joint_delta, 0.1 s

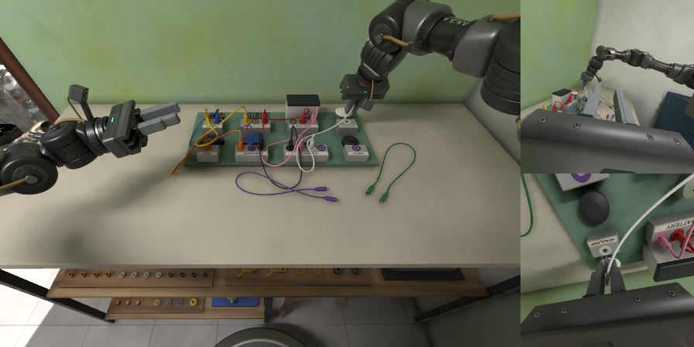R joints 101 19 -113 53 -64 8 127, 751 -271 97, 34 0 -94, -1 100 -1, 10. L joints 78 62 -103 112 26 32 -99, 519 172 248, 21 -96 21, -98 -21 0, 25. Torso joints 645. Base. Camera 127 1 536, 64 0 -77, 0 -100 0

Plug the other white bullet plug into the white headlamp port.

R489507505514508485506490
